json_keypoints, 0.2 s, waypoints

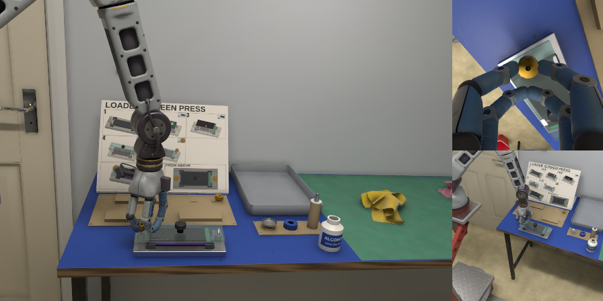R 379 -432 61, 0 1 -100, 87 -48 0, 20, tips 18 -17 146, 18 19 146, -18 6 142, -18 -5 142. Base. Camera -488 -453 540, 94 -17 -31, -15 -99 8
{"arm": {"points": [378.5, -432.7, 181.0, 361.4, -422.2, 61.0, 396.6, -441.7, 61.0], "thumb": [18.5, -17.1, 145.6], "index": [18.4, 19.2, 146.4], "middle": [-18.4, 5.5, 141.7], "ring": [-18.4, -5.4, 141.7]}, "base": [0.0, 0.0, 0.000]}

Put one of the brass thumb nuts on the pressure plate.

{"arm": {"points": [371.7, -426.6, 182.0, 365.1, -415.2, 62.1, 378.5, -436.7, 62.0], "thumb": [18.4, 0.3, 138.0], "index": [18.4, -7.1, 134.8], "middle": [-18.4, -7.2, 135.4], "ring": [-18.4, 7.3, 135.4]}, "base": [0.0, -0.1, 0.000]}
